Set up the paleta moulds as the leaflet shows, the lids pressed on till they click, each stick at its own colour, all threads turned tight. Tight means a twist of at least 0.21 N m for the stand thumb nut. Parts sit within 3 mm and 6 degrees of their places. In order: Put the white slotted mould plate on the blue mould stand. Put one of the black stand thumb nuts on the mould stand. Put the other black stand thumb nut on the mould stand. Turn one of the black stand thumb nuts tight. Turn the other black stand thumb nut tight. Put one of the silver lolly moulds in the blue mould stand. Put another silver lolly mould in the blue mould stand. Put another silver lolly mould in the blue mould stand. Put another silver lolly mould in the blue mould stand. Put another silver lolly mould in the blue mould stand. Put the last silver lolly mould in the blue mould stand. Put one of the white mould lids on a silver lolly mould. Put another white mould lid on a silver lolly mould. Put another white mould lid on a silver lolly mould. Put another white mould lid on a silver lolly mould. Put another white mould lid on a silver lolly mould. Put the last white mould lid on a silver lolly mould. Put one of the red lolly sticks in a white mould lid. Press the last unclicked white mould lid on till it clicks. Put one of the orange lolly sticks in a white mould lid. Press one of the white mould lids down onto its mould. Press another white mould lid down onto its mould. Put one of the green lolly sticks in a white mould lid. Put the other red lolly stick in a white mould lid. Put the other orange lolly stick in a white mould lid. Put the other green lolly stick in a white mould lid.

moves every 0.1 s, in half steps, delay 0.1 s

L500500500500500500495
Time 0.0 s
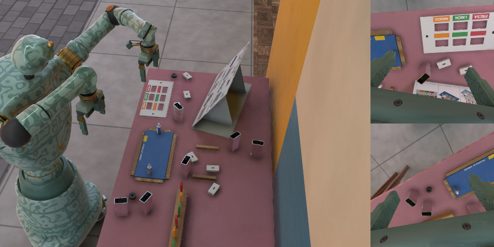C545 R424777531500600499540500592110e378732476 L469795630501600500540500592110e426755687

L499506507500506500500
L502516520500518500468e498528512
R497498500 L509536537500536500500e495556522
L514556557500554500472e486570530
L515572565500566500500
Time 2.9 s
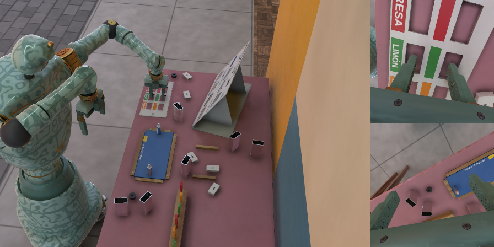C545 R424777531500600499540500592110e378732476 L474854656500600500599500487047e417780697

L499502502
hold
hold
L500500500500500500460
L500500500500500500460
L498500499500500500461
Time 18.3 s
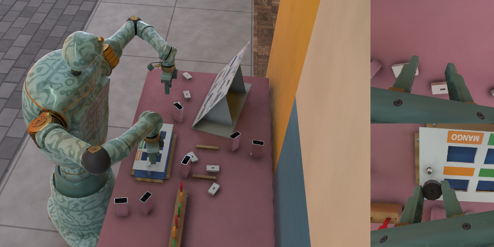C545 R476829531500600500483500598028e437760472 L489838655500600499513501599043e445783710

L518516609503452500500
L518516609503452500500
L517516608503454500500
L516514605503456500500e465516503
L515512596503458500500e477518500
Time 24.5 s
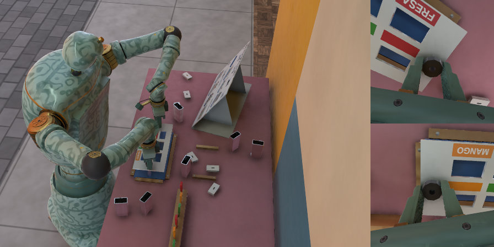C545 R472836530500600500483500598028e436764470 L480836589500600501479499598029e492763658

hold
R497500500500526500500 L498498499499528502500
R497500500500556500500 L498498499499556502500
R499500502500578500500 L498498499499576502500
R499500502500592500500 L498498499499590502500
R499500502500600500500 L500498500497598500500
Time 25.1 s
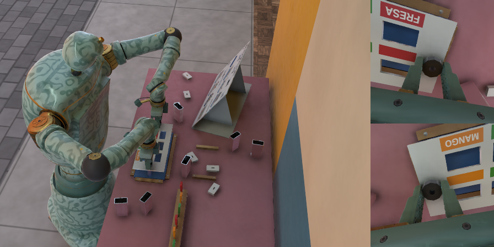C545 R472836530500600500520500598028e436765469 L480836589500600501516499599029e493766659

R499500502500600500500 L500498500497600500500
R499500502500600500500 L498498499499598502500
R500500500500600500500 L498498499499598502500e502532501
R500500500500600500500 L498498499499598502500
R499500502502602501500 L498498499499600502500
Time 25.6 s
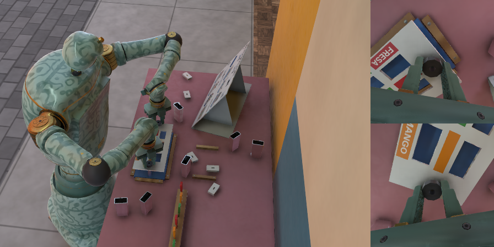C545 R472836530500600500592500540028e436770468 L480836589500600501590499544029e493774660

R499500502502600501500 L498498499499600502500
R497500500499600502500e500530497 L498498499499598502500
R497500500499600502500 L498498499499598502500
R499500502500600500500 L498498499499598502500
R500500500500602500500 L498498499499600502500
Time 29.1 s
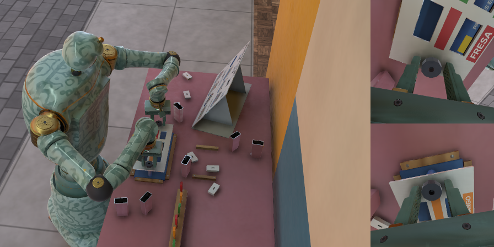C545 R472837530500600500400500499038e435792468 L480837589500600500401500486038e491798659

R499498502501400498500 L500500500501400498500
R497498500500402500500 L499500502498402499500e501478506
R500498500500400500500 L499498502498400499500
R500498500501400498500 L499498502500400500500
R499500502501400498500 L497498500500400500500
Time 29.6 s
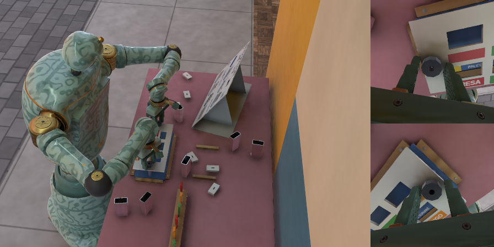C545 R472837530500600500444500417038e436783468 L480837589500600500455500411038e493789660

R499500502500400500500 L498498499501400498500
R499498502500402500500 L500500500500402500500
R500498500501402498500 L499500502500400500500e502480501
R498498499501400498500 L499498502500400500500
R498498499500400500500 L500498500500402500500
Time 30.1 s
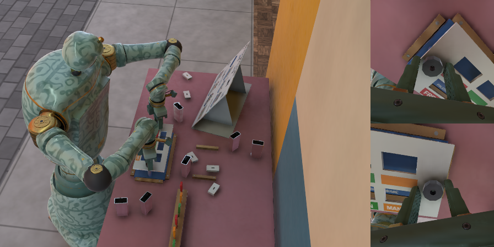C545 R472837530500600500536500407038e436776468 L480837589500600500548500412038e493782660

R499498502500402500500 L500498500500402500500
R499500502500402500500 L497498500500400500500
R500498500501400498500 L497498500503400500500
R500498500503400500500 L499500502503400500500
R498500499500400500500 L500500500500400500500
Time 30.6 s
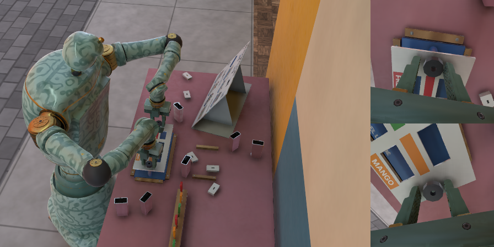C545 R472837530500600500597500476038e436770468 L480837589500600500599500489038e493774660

R500498500500400500500 L500498500498402499500e497482500
R499498502500402500500 L499498502501402498500
R499498502501410498500 L497498500500408500500
R497500500500424500500 L498498499500424500500
R500500500500448500500 L499500502500450500500
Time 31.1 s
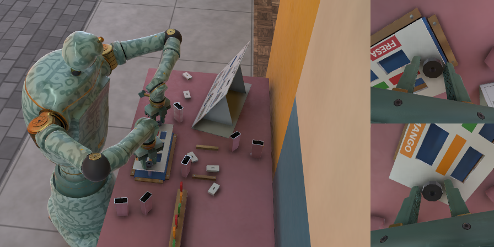C545 R472837530500600500577500563038e436765469 L480837589500600500568500573038e493767659

R500498500500478500500 L499500502500478500500
hold
hold
R499500502500500500462 L500498500500500500462
hold
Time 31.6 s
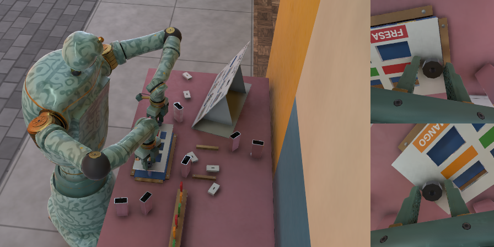C545 R472837530500600500560500580038e436764470 L480837589500600500549500587038e493765659

hold
hold
R500498500500504500500 L498500499500506500500
R500498500500526500500 L498500499500528500500
R500498500500554500500 L498500499500554500500
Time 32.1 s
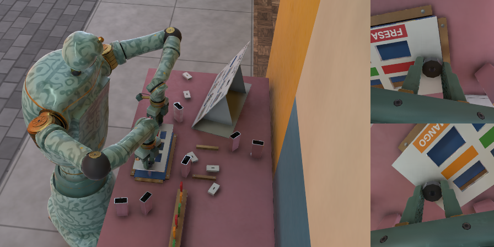C545 R472837530500600500561500579027e436764470 L480837589500600500551500586029e493765659

R500498500500578500500 L498500499499578502500
R498498499500592500500 L498500499499594502500
R498498499500598500500 L498500499499602502500
R497500500499598502500 L498500499499602502500
R497498500499600502500 L497500498499602502500
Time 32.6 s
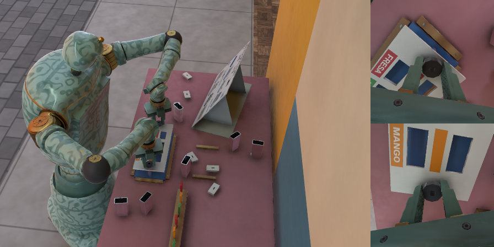C545 R472837530500600500599500517027e436768469 L480837589500600501596499529029e493771659

R497498500499600502500 L497498498499602502500
R497500500500600503500 L497498498499602502500e500534503
R497500500500598503500 L497500498499600502500
R497500500500598503500 L497500498500602503500
R497500500500600503500 L497498498500602503500
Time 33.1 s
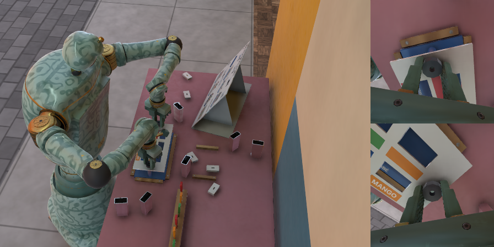C545 R472837530501600500571500429027e436773468 L480837589501600500578499437029e493779660

R497500500500600503500 L497498498500602503500
R497500500502600501500 L497500498499602502500
R497500500502598501500 L497498498499600502500
R497500500502600501500 L497498498500602503500
R497500500502598501500 L498498499499602502500e497536498
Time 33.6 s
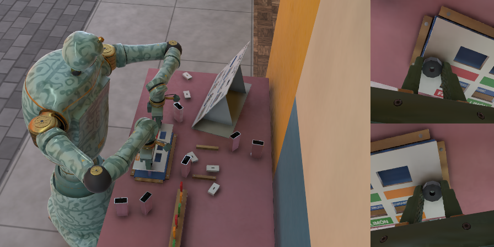C545 R472837530501600500482500402027e436779467 L480837589501600500491500400029e493786660

R497500500502598501500 L498498499499600502500
R499500502502600501500 L498498499499602502500
R499500502502598501500e498534503 L498498499499600502500
R499500502502600501500 L498498499499602502500
R499500502502600501500 L498498499499602502500
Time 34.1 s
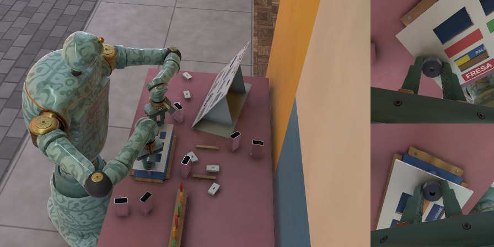C545 R472837530500600499409500458027e435787468 L480837589500600501412501452029e492794659

R499500502502600501500 L498498499499602502500e493536492
R499500502500600500500 L498498499499602502500
R499500502500598500500 L497498498499600502500
R499500502502596501500 L497498498499598502500
R500500503502584501500 L498498499499586502500e491530493
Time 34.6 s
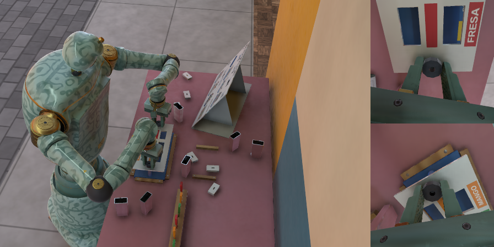C545 R472837530500600500413500550027e435795469 L480837589501600500411500546029e490803658

R500500503500564500500 L500498497500566500500
R499500502500536500500 L498498499500536500500
hold
hold
R499500502502498501511 L498498499499500502510
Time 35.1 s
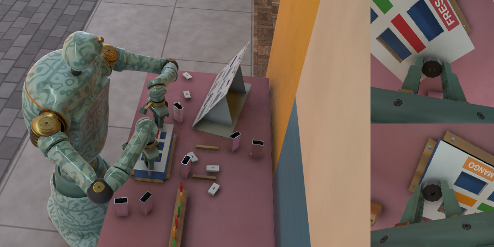C545 R472837530500600500448501585027e435799470 L480837590501600500444500583029e489807656

L498498499499500502509
R500498500
R500498500500500500500 L498498499
R500498500500496500500 L498498499502494501500
R500500500500472500500 L500500500502470501500
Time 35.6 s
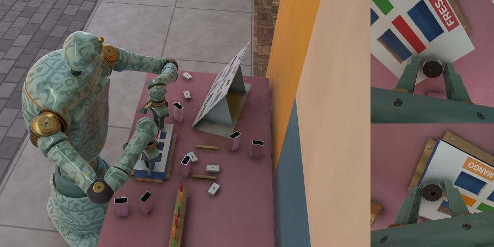C545 R472837530500600500448500585038e435799470 L480837589500600500444500583038e489808656

R500500500501442498500 L499500502500444500500
R497498500501416498500 L499498502501418498500e507478508
R497498500500402500500 L499498502501400498500
R500498500500396500500 L497500500500394500500
R500498500501392498500 L499500502498392499500
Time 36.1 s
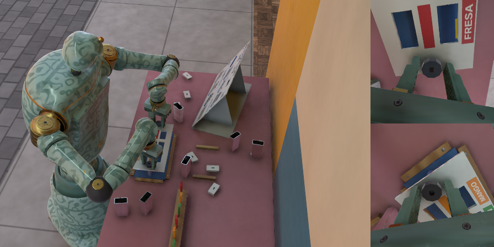C545 R472837530500600500409500540038e435794469 L480837589500600501407500536038e490802657

R499498502501392498500 L499498502498394499500e505470507
R499498502501394498500 L498498499500394500500
R500498500501392498500 L500498500500392500500
R498498499500392497500 L499498502500392500500
R497498500500392497500 L499498502500392500500e503472502
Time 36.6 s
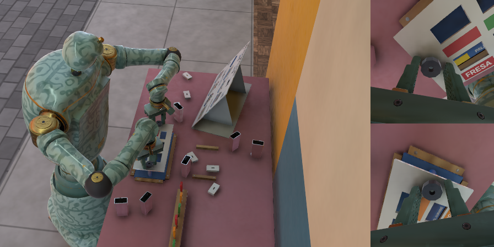C545 R472837530500600500419500442038e436785467 L480837589500600500421500438038e492793659

R499498502500392500500 L499498502501392498500
R500500500500392500500 L500500500501392498500
R500498500500394500500 L500500500500392500500
R499498502500394500500 L497498500500394500500
R499498502501394498500 L499498502500394500500e500476500
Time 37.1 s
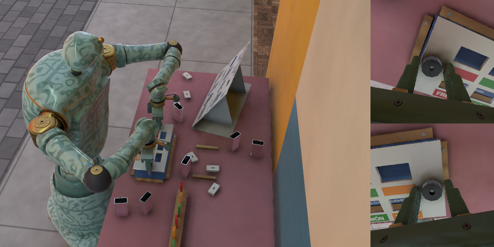C545 R472837530500600500509500400038e436777468 L480837589500600500514500401038e493784660

R498500499501394498500 L499498502501394498500
R498498499500392500500 L499498502501392498500
R499498502500392500500 L498498499500392500500
R499498502501392498500 L498500499500392500500
R500500500501392498500 L499500502500394500500
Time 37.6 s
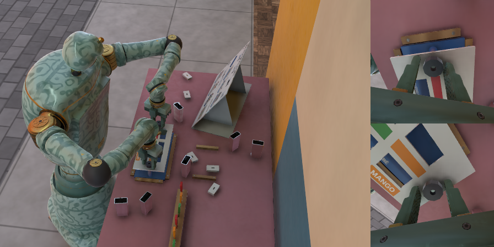C545 R472837530500600500590500457038e436770468 L480837589500600500592500461038e493776660

R498498499500394500500 L499498502500394500500
R497498500500394500500 L499498502501394498500e499480494
R499498502500394500500 L499500502501394498500
R500500500500392500500 L498500499500392500500
R500500500500396500500 L500498500500394500500
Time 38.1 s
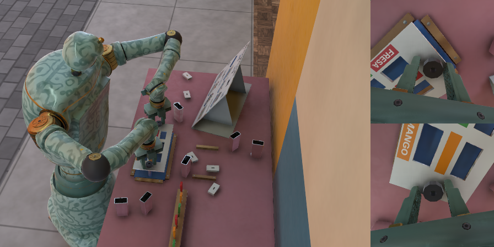C545 R472837530500600500583500556038e436765470 L480837589501600500580499559038e493769659

R499498502500410500500 L499498502500410500500
R500498500500432500500 L499498502500432500500
R500498500500462500500 L500498500500462500500
R498500499500488500500 L498498499500488500500
R497500500500498500500
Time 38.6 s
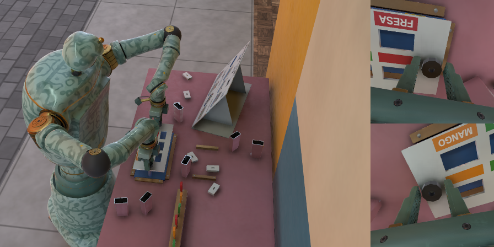C545 R472837530500600500524500597038e436762471 L480837589500600500520500598038e492763658

hold
R500498500500500500462 L499500502500500500462
hold
hold
hold
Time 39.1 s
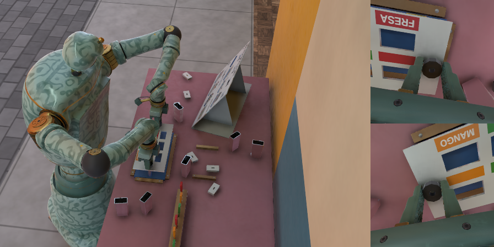C545 R472837530500600500523500597027e436762471 L480837589500600500519500598029e492763658

R499498502500506500500 L500500500500506500500
R499498502500528500500 L500500500500528500500
R499498502500552500500 L500500500500552500500
R500498500500576500500 L498500499500576500500
R500498500500594500500 L498500499499594502500
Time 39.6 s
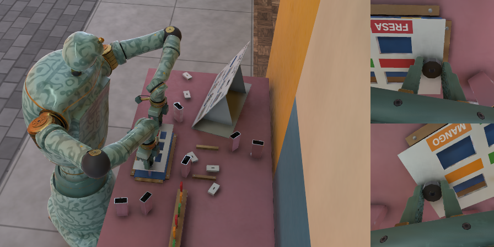C545 R472837530500600500543500590027e436762470 L480837589500600500539500592029e492764658

R499498502500600500500 L498500499499602502500
R499498502500600500500 L498500499499604502500
R497498500499600502500 L497500498499602502500
R497498500499600502500 L497500498499600502500
R497498500499600502500 L498500496499600502500
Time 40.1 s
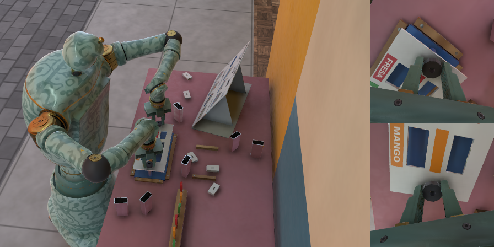C545 R472837530500600500598500518027e436767469 L480837590501600501597499522029e493771659

R497498500500600503500 L495500496499602502500e500536503
R497498500500600503500e498528493 L495500496499604504500
R497498500500600503500 L495498496499602504500
R497500500502600501500 L497500495499602502500
R497500500502600501500 L495500496499602502500
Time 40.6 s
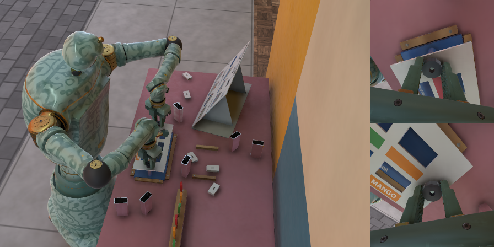C545 R472837530500600500571500429027e436773468 L480837590501600501573500432029e493779660

R497500500502602501500 L495500496499602502500
R497498500500600503500 L497498498500602503500
R497498500500600503500 L497498498500602503500
R497500500502602501500 L497498498499602502500
R497500500502600501500 L497498498499602502500e497534498
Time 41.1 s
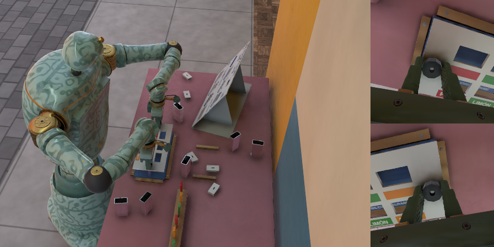C545 R472837530500600499482500402027e436779467 L480837589501600500485500401029e493786660

R499498502502600501500 L498498499499602502500
R499498502502600501500 L498498499499602502500
R499500502502600501500 L498498499500602500500
R500500500500600500500 L498498499500600500500
R500500500500600500500 L498498499499602502500e493536492
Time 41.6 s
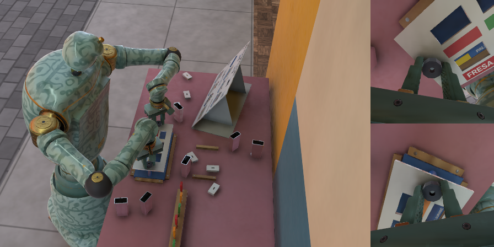C545 R472837530500600500409500459027e435787468 L480837589501600500410501457029e492794659

R499498502502600501500 L498498499500600503500
R499500502502600501500 L497498500500600500500
R499500502500600500500 L497498500500600500500
R499500502502596501500 L498498499499598502500e490534490
R499500502502584501500 L498498499499586502500
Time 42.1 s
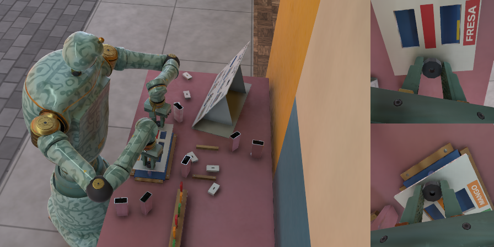C545 R472838530500600500415501552027e435794469 L480837589501600500414500551029e490803658

R499500502502566501500 L498498499500566500500
R499498502502536501500 L498498499500536500500
R499498502502510501500
L498498499500502500500
hold
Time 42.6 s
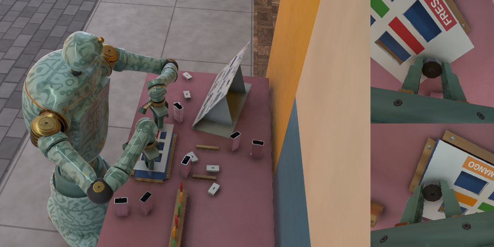C545 R472838530500600500450500586027e435799470 L480837589500600500449500586029e489808656

hold
R499498502502500501511 L498498499500498500510
L498498499500498500509
L500498500
hold
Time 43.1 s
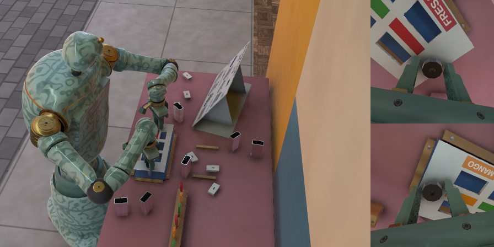C545 R472837530500600500450500587038e435799470 L480837589500600500449500586038e489808656

R497500500500494500500 L500498500500494500500
R497500500500470500500 L500500500500472500500
R500500500500444500500 L499500502500444500500
R500498500500418500500 L499498502500418500500e505478507
R500498500501400498500 L497498500500400500500
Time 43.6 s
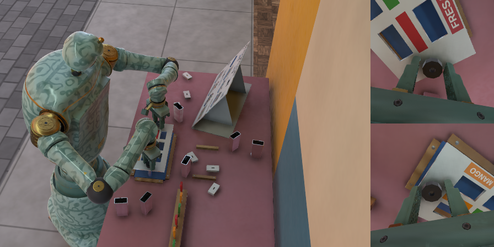C545 R472838530500600500432500573038e435797469 L480837589500600500431500572038e490805657

R500498500501394498500 L497500500500394500500
R497498500500394500500 L499500502500392500500
R497498500501394498500 L499498502500394500500e505470507
R500500500501392498500e501478498 L499498502500392500500
R500500500501392498500 L500498500500392500500
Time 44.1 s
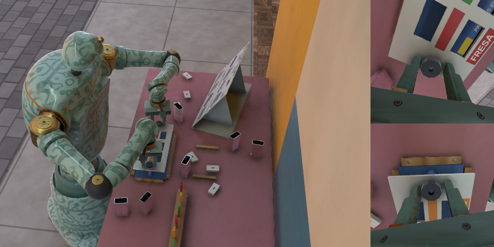C545 R472838530500600500402500482038e435788468 L480837589500600500402500481038e491797659

R499498502501392498500 L500498500500392500500
R499498502498394499500 L497498500501394498500
R497498500498394499500 L497500500501394498500
R498498499501392498500 L500500500500392500500e502476504
R500498500503394500500 L500498500500394500500
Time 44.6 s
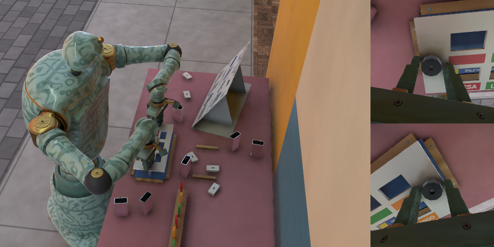C545 R472838530500600499466500406038e436781468 L480837589500600500467501406038e493787660

R500498500500394500500 L497498500500394500500
R500498500500392500500 L499498502501392498500
R499498502501394498500 L499498502501394498500
R499498502501392498500 L497498500500392500500
R498500499500392500500 L497500500500392500500e500478500
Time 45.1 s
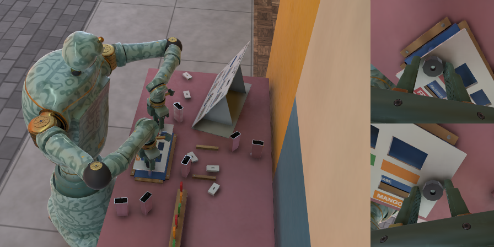C545 R472838530500600500563500422038e436773468 L480837589500600500564500423038e493779660

R500500500500392500500 L499500502500392500500
R500498500501394498500 L500498500501394498500
R497498500501392498500 L500498500501392498500
R497498500500394500500 L499498502500394500500
R499498502500392500500 L499498502500392500500
